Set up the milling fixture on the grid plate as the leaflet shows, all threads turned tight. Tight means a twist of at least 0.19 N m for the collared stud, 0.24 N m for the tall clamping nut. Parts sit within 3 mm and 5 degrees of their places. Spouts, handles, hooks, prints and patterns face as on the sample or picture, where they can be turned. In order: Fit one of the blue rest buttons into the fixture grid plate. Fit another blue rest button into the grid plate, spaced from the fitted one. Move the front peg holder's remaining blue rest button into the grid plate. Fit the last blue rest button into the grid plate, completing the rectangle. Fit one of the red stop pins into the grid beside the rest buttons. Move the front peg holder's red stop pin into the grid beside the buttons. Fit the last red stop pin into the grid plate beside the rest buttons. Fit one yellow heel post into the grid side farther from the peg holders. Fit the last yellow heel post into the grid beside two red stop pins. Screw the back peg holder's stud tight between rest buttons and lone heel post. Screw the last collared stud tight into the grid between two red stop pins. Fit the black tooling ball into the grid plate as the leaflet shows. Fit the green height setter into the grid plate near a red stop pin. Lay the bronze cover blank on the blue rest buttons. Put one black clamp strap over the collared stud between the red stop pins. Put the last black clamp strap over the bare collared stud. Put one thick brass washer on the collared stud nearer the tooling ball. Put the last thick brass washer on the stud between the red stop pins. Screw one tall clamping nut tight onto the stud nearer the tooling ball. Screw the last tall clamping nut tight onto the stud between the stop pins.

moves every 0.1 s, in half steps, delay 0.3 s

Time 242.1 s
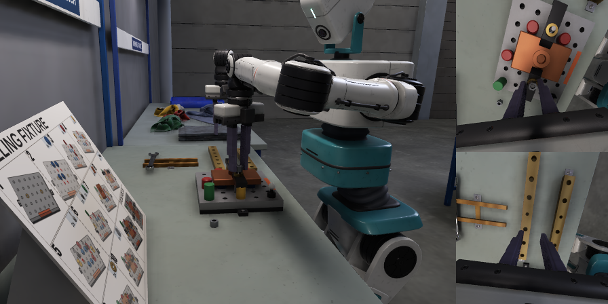C514 R496562571500600500599500512039e531514635 L508568479500600501582500557026e532508408

L500500500500388500500e505482498
L500500500500386500500
L500500500500386500500
L499500502500388500500
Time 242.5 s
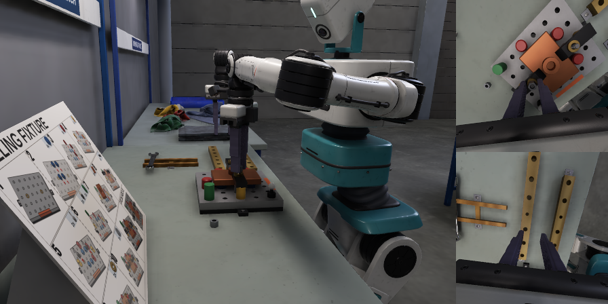C514 R496562571500600500599500512039e531513635 L508568479500600500537500593026e532506408

L500500500500386500500
L500500500500386500500e504482499
L500500500499386502500
L500500500499386502500
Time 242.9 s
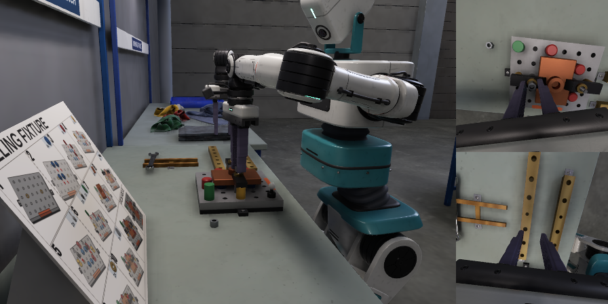C514 R496562571500600500599500512039e531514635 L508568479500600500453500588026e533503408

L500500500502388501500
L500500500502388501500e506482500
L500500500500386500500
L500498500500386500500
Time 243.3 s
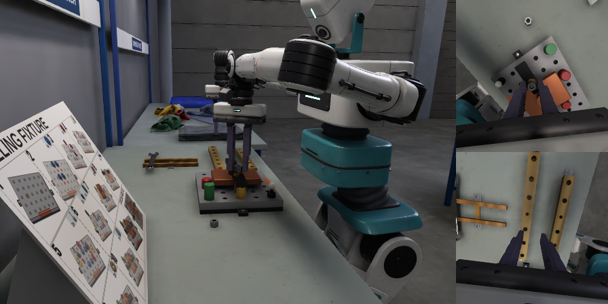C514 R496562571500600500599500512039e531514635 L508568479500600499402500520026e533500409

L500500500500386500500
L500500500500386500500
L500500500500388500500e508474503
L500500500500388500500
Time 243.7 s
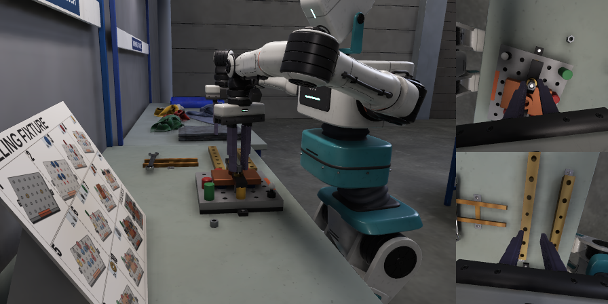C514 R496562571500600500599500512039e531514635 L508568479500600500421500438026e534496409

L500500500500386500500
L500500500500386500500
L500500500499386502500
L500500500500386500500
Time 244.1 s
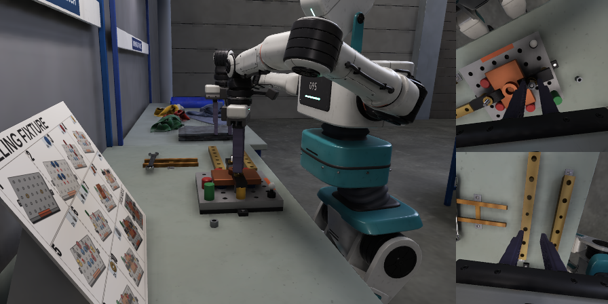C514 R496562571500600500599500512039e531514635 L508568479500600500496500400026e536491410

L500500500500396500474e508474509
L500500500500436500500
L502498501500478500500
L500500500
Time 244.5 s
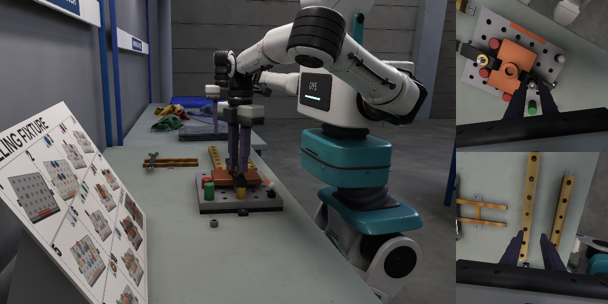C514 R496562571500600500599500512039e531514635 L508568479500600500575500433026e537487410

L498500499500500500500
hold
hold
hold
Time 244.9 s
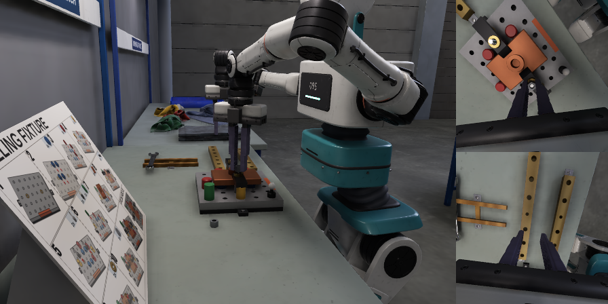C514 R496562571500600500599500512039e531514635 L508568479500600500591500458016e538485411

L498500499500548500500
L498500499500598500500
L500500500500614500500
L500500500500614500500
L500500500500614500500e494518498
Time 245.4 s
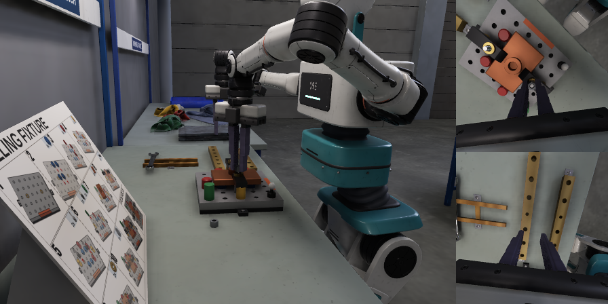C514 R496562571500600500599500512039e531514635 L508568479500600500577500436016e537486411

Re502494501 L498500499500614500500
L498500499500614500500
L498500499500614500500
L498500499500614500500
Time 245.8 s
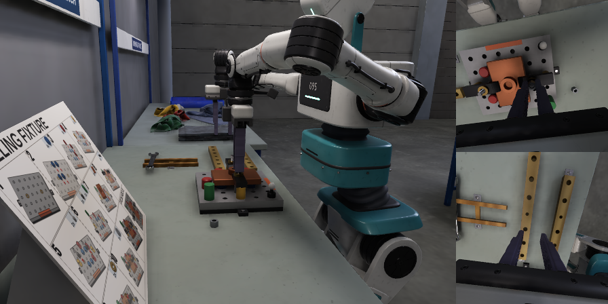C514 R496562571500600500599500512039e531514635 L508568479500600500500500400016e536491409

L498500499500614500500
L498500499499614502500e496514501
L498500499499614502500
L498500499500614500500
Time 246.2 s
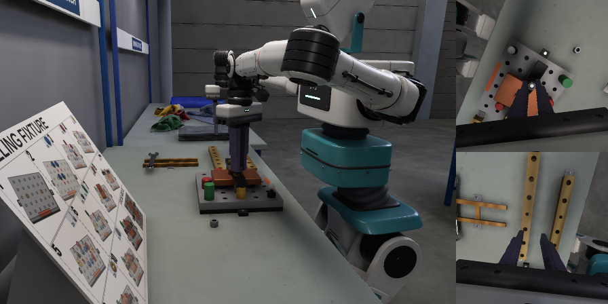C514 R496562571500600500599500512039e532513635 L508568479501600500423501436016e534496409

L498500499500614500500
L498500499500614500500e498510499
L498500499500614500500
L498500499500614500500
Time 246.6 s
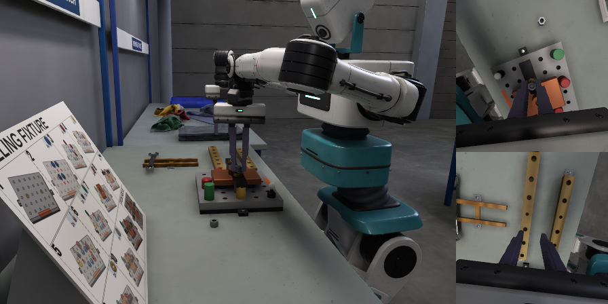C514 R496562571500600500599500512039e532513635 L508568479501600500402501519016e533500408

L498500499500614500500
L498500499500614500500e498510499
L498500499500614500500
L498500499500614500500
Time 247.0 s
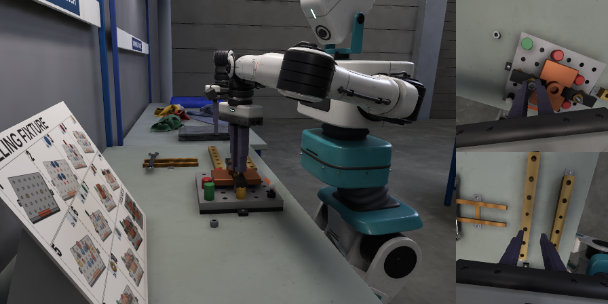C514 R496562571500600500599500512039e531513635 L508568479500600500451500587016e533503408

L498500499500614500500
L498500499500614500500e497510501
L498500499500606500510
L498500499500566500500
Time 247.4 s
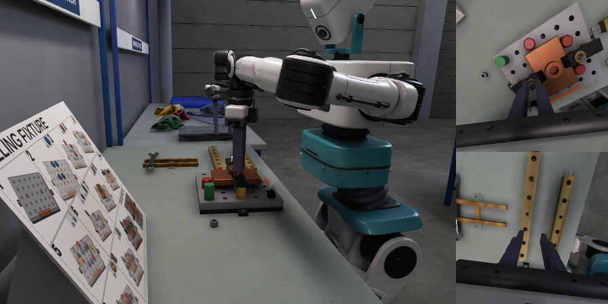C514 R496562571500600500599500512039e531513635 L508568479500600500536500593016e532506408

hold
hold
L500500500500492500500
L502500501500452500500
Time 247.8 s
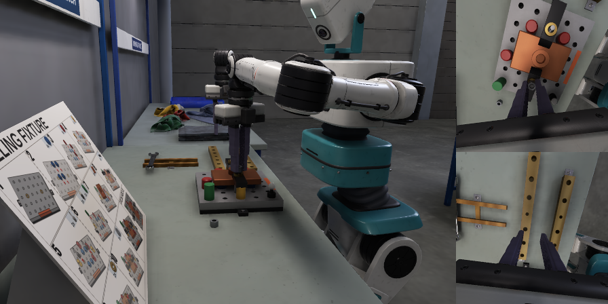C514 R496562571500600500599500512039e531513635 L508568479500600500584500555023e532508408

L502500501500408500500e502486501
L499500502500390500500
L499500502500388500500
L500500500500386500500
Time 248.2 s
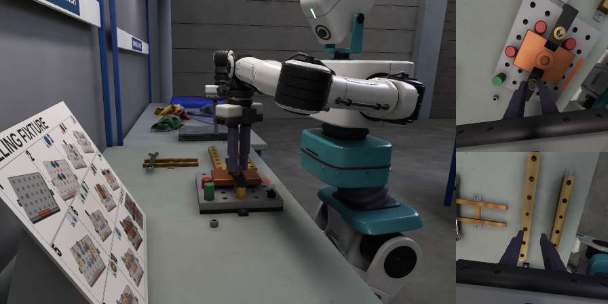C514 R496562571500600500599500512039e531513635 L508568479500600500567500574026e532508408

L500500500500386500500e505482498
L500500500500386500500
L500500500500386500500
L500500500502386501500
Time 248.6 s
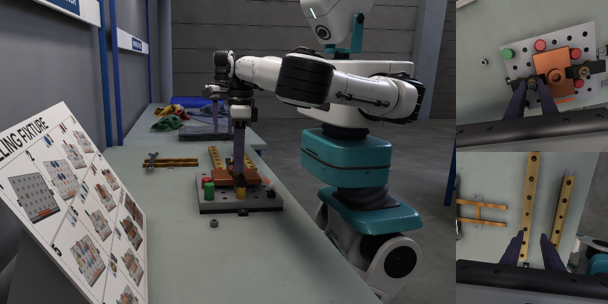C514 R496562571500600500599500512039e532513635 L508568479500600500486500599026e532505408

L500500500502386501500
L502500501500388500500e504480501
L500500500500388500500
L500500500500386500500
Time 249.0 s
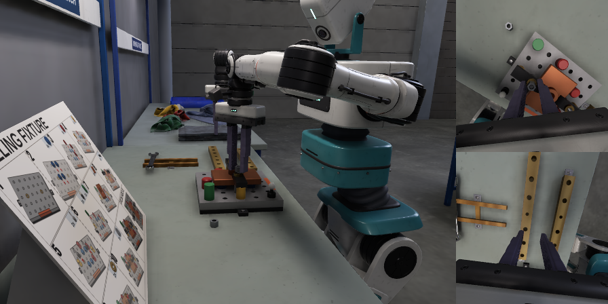C514 R496562571500600500599500512039e531513635 L508568479500600500415500553026e533502408

L501500498500386500500
L500498500500386500500e506480502
L499500502500386500500
L499500502499388502500
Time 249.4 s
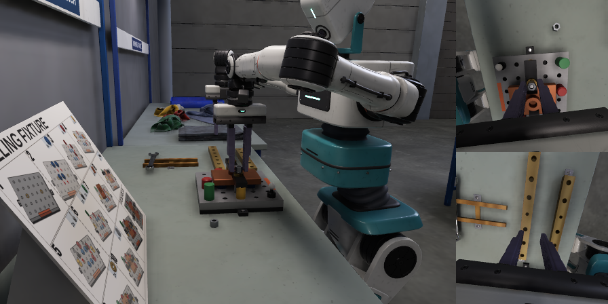C514 R496562571500600500599500512039e531513635 L508568479500600500405500469026e534499408

L500500500500388500500
L501500498500386500500e506480502
L500500500500386500500
L500500500500386500500
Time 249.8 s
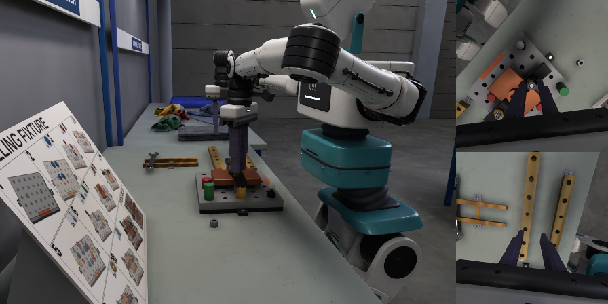C514 R496562571500600500599500512039e531513635 L508568479500600500462500407026e535495409

L500500500500386500500e508474507
L500500500500388500500
L500500500500396500474
L500500500500434500500
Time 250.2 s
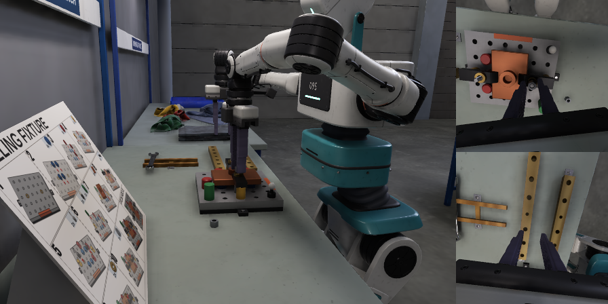C514 R496562571500600500599500512039e531513635 L508568479501600500547500412026e536491410

hold
hold
hold
hold
